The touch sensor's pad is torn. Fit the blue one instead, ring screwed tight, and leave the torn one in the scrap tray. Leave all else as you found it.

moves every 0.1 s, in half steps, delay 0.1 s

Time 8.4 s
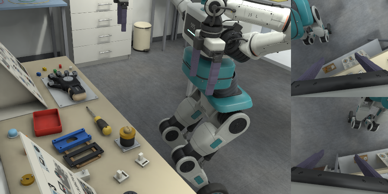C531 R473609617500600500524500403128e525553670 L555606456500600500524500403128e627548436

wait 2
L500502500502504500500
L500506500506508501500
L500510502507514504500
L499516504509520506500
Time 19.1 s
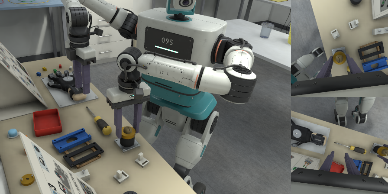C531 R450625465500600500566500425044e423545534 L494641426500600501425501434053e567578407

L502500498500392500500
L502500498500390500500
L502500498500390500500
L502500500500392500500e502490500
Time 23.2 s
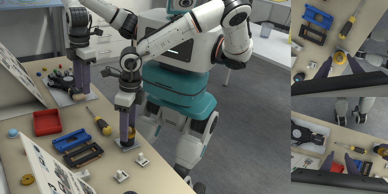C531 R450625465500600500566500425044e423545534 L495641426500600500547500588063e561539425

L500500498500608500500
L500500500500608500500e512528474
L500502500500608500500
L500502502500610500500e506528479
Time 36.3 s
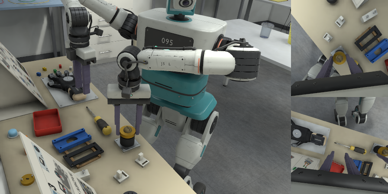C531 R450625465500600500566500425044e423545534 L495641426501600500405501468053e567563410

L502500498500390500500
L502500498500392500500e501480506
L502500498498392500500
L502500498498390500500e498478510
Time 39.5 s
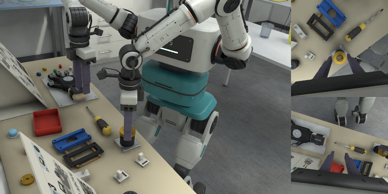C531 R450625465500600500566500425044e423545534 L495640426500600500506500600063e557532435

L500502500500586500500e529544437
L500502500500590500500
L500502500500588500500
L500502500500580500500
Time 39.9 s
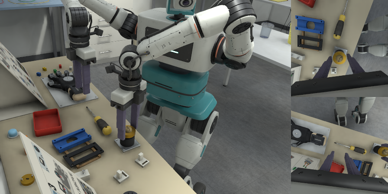C531 R450625465500600500566500425044e423545534 L495640426500600499566501575063e563540424

L500502500500568500500
L500500500500538500500
L500500502500512500500
hold
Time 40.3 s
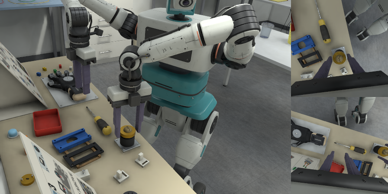C531 R450625465500600500566500425044e423545534 L495640426499600499590501543063e564543421

hold
L500500500500498498483
hold
hold
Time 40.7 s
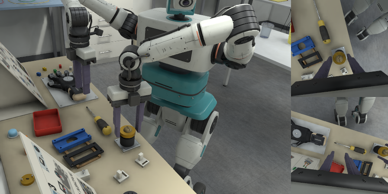C531 R450625465500600500566500425044e423545534 L495640426500600499590500543063e563543421

hold
L500500500500496502500
L500498500500476500500
L500496500502450500500
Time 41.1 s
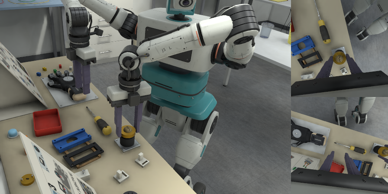C531 R450625465500600500566500425044e423545534 L495640426500600499588501547053e563542421

L500496500500428500490e494480519
L500498500500416500500
L500498500500410500500e488474528
L500498498500410500500
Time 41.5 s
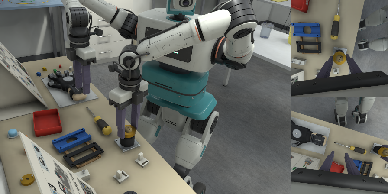C531 R450625465500600500566500425044e423545534 L495640426500600500549500587053e561538426

L502498502500420500500e473456562
L500500502500434500500e456444595
L500498498498460500500e466464568
hold
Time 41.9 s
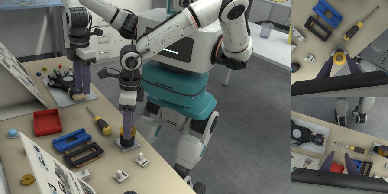C531 R450625466500600500566500425044e423545534 L495640426501600500495500600053e554529440

hold
L500500500500500500500
hold
L500498500
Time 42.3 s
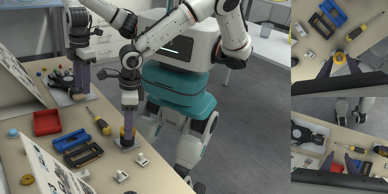C531 R450625465500600500566500425044e423545534 L495640426500600500492500600053e554529441

L500486500
R503500496 L500472500
R518500483 L503460496
R537500469 L509456487e530490492
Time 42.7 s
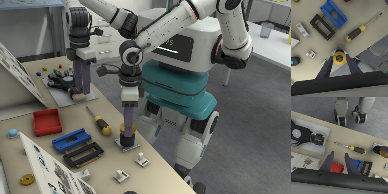C531 R451625464500600500566500425044e423544532 L495634425500600500492500600053e557527441

R557500450 L527468459e546502463
R570500437 L545484432e562518439
R575500432 L553496419e567528430
R575500432 L556500418e567536432
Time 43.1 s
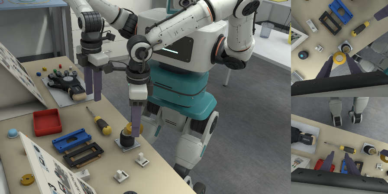C531 R466625451500600501566501425044e432541516 L504630412500600500492500600053e569530430

R575498434 L553498419e568544438
R577500434 L553500419e565548444
R575502432 L553500419e556540458
R573504433 L553500421e548540467
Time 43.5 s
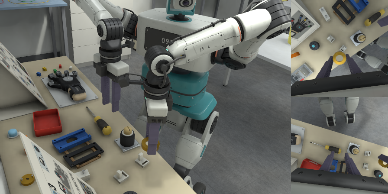C531 R483625436500600501566501425044e445541498 L516629394500600500492500600053e584540418

R563510443 L545500430e541540472
R550516453 L539500441e533536476
R530522472 L529498457
R513526488 L519498469
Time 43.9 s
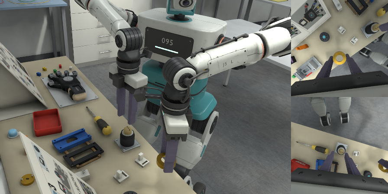C531 R494629426500600501566501425044e455545488 L525630381500600500492500600053e591547413

R503518496 L509498486
L503500496
hold
L500500500
R500502500
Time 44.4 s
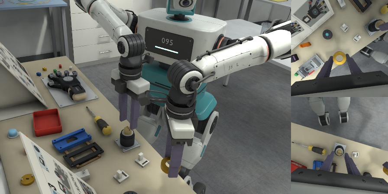C531 R495631426500600500566500425044e455546487 L526629379500600500492500600053e592548412

R500520500
R498540502
R498540502
R500530500
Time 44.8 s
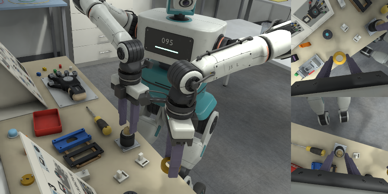C531 R494637426500600500566500425044e454549486 L526630379500600500492500600053e592548412

R502514500
hold
R500500500
hold
R500500500500500500479
hold
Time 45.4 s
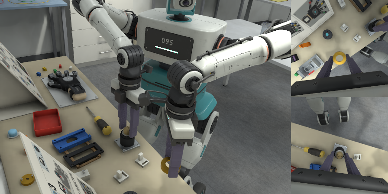C531 R495639426500600500566500425044e454549485 L526630379500600500492500600053e592548412

hold
hold
R500498500
R500486500
